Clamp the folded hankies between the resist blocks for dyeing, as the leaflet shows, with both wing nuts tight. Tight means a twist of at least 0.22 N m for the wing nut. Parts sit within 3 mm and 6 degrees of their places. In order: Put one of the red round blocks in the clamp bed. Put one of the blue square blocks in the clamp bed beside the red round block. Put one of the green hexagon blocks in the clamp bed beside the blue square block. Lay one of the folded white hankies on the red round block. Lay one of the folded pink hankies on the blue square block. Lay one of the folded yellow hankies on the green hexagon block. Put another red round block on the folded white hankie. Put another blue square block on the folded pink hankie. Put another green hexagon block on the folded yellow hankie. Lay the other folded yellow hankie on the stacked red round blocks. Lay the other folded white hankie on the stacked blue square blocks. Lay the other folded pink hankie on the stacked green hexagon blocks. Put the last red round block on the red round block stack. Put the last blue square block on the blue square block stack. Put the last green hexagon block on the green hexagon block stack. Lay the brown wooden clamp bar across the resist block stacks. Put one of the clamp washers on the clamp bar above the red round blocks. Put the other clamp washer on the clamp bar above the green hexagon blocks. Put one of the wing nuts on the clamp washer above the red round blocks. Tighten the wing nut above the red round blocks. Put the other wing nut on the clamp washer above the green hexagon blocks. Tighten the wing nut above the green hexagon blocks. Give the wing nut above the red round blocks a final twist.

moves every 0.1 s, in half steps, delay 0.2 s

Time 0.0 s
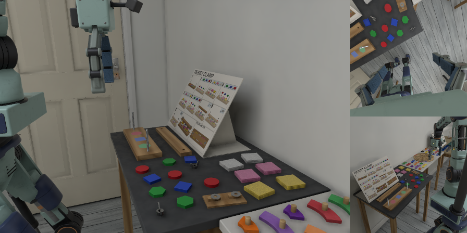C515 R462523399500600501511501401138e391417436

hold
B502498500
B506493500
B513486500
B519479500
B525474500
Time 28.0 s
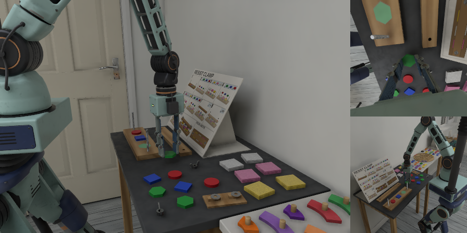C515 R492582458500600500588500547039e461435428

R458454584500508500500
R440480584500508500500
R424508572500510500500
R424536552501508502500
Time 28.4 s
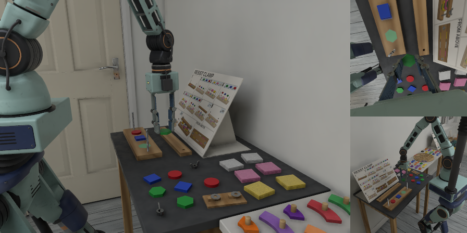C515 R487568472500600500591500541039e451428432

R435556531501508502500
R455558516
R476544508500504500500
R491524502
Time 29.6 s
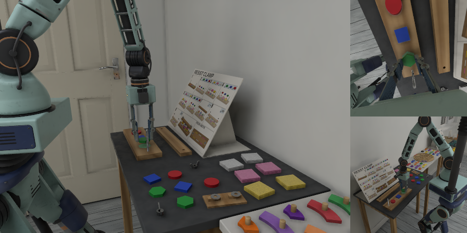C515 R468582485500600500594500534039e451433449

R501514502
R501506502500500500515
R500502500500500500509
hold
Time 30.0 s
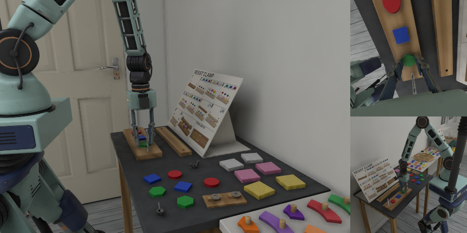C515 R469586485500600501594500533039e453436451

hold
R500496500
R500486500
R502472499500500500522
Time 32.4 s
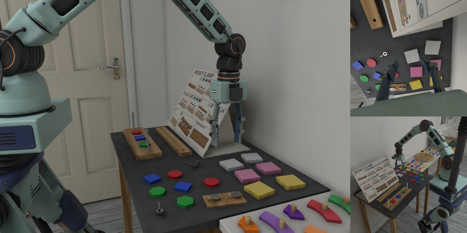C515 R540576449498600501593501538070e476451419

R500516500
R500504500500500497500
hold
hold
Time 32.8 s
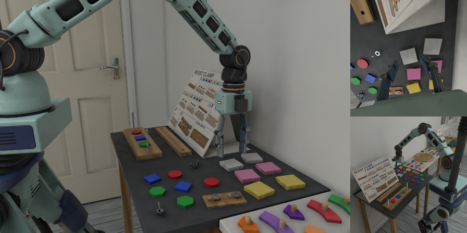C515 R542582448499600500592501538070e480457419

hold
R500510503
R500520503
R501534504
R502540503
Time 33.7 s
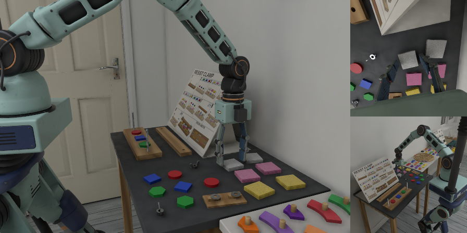C515 R542590449499600500592500538071e483461420

R500502500
R500502500500500500479
hold
hold
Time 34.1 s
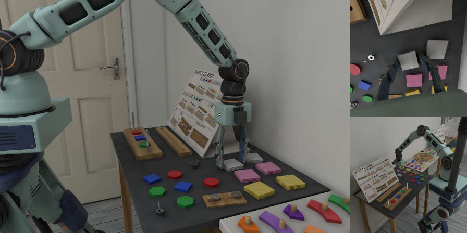C515 R542591449500600500592500538070e483462420

hold
R500498500
R500488500
R497474500500500500493
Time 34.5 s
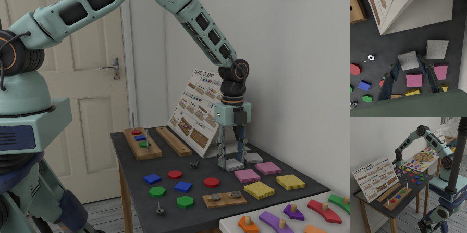C515 R542591448500600500592500538055e483462420

R488454501500500500504
R475440506
R455430513
R434432522501502502500
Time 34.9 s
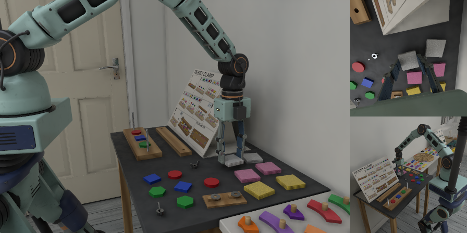C515 R541586448500600500592500538055e481458420

R419442532
R414456542
R412474553
R415490563498502501500
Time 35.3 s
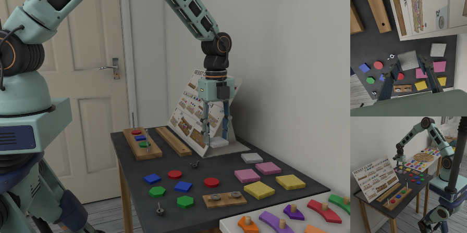C515 R528571453501600501593499537055e470443420

R420502570
R424506576
R426510578501502502500
R427512579
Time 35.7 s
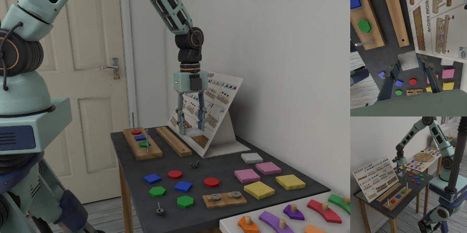C515 R510568465501600500593499536055e461435428

R427512579
R426510578
R426510575501502502500
R428512578
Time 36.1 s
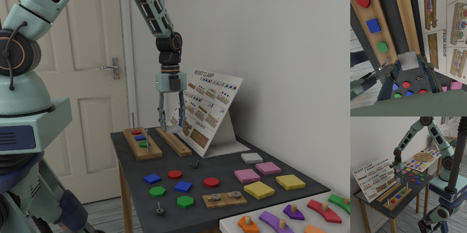C515 R494571482500600500593500536055e456434438

R428514578
R427512576500500500500
R426512578500502500500
R427514576
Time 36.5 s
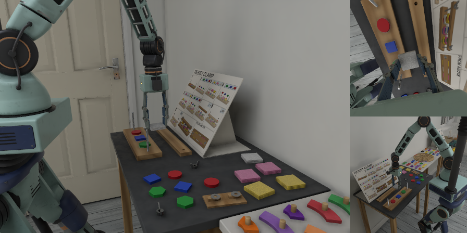C515 R477573499500600500594500535055e452434450

R431516571
R443514560
R459512543
R475510526
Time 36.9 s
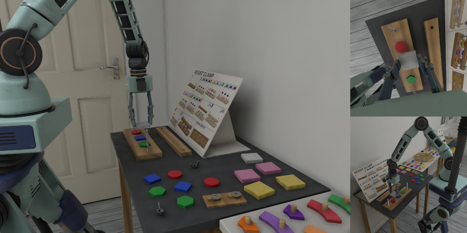C515 R461576515500600499594500534055e446437462

R490506510503502500500
hold
hold
hold
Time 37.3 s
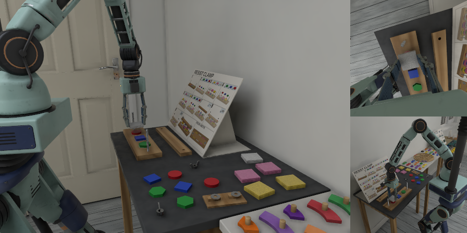C515 R455578521500600500594500533055e444439467

R500508503
R500518503
R500526503
R498524501500498500500
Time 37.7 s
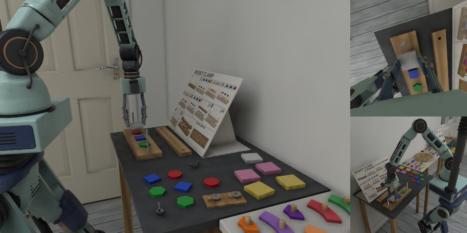C515 R455579521500600500594500533055e444440467

R500516500
R500506500500500500515
R500502500500500500510
hold
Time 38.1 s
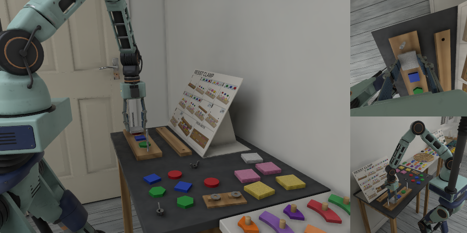C515 R455584522500600500594500534055e445443470

hold
R500498500
R500486500
R503472498500502500505
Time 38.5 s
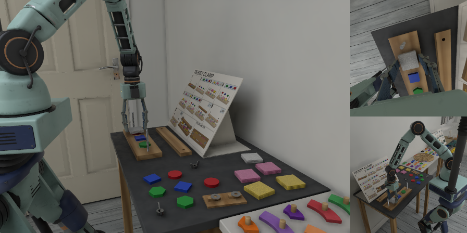C515 R455584522500600500594500534066e445443470

R516456485
R532448469
R552460446500502500500
R569480429500504500500
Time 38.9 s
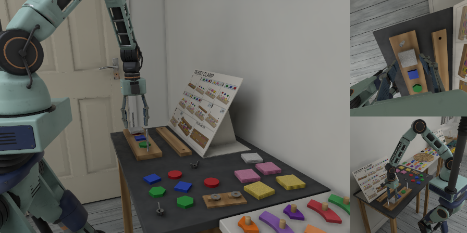C515 R456578520500600500594500533071e445439466

R577494423
R580498423498504501500
R579500422
R577502423500504500500
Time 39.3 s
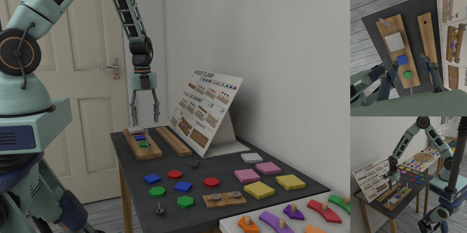C515 R470573507500600501595500531071e449435455

R577500423
R579500422499502498500
R577500423497504500500
R577500423
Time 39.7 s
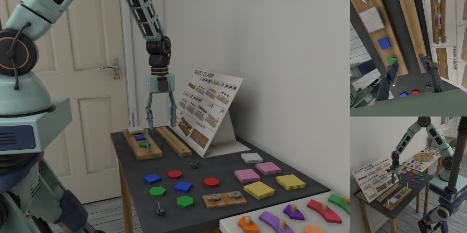C515 R487573490499600501596500529071e456435444

R579500422500504500500
R579500422
R578500424499504498500
R576500424499504498500
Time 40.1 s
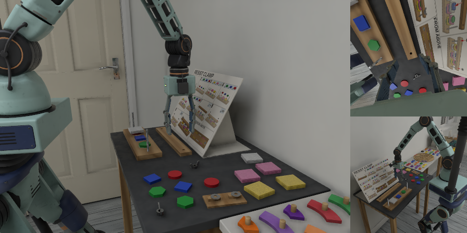C515 R505573474499600501596501527071e462437433

R576500424
R577500423499504498500
R579500422
R577502426500504500500
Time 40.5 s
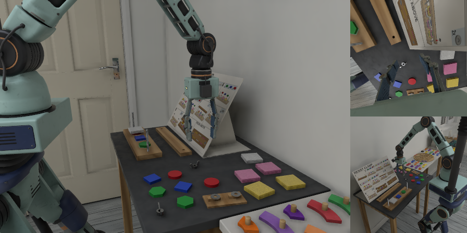C515 R521573457499600501597501525071e468441424

R577504426
R575510427499502498500
R565526434499504498500
R550540450
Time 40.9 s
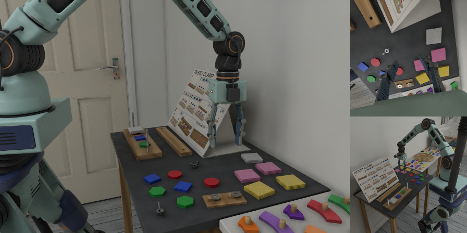C515 R539573441498600501598501522071e475449415

R530540473
R510532490
R500516500
hold
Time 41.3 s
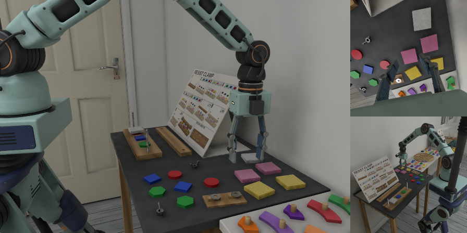C515 R550580430498600501598502520071e481460410

R500500500
hold
R500502500
R500510500
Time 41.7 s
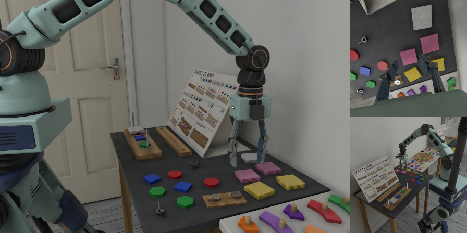C515 R550582430499600500598501520071e482460411

R500520500
R502532499502500499500
R502538499
R499530498
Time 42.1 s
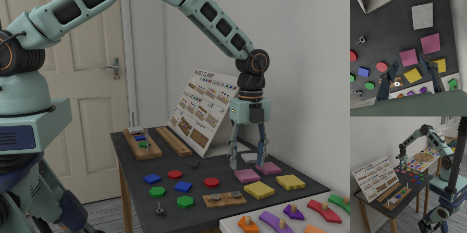C515 R550585430499600500598501520071e482462411

R500518500
R500508500
hold
hold
